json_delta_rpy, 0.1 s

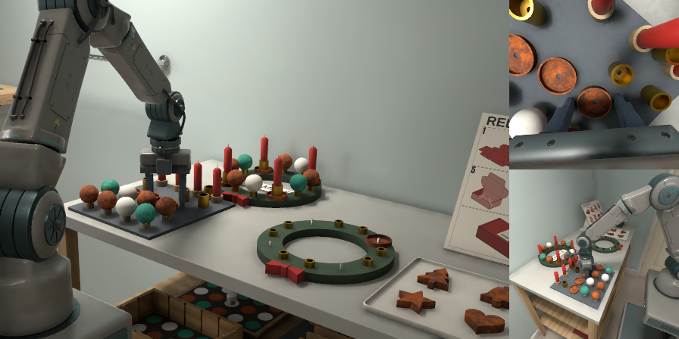R 528 133 22, 1 0 -100, 60 -80 1, 61. Base. Camera -449 -787 491, 79 55 -28, 58 -82 3

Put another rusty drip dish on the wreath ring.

{"arm": {"grip": 0.51}}
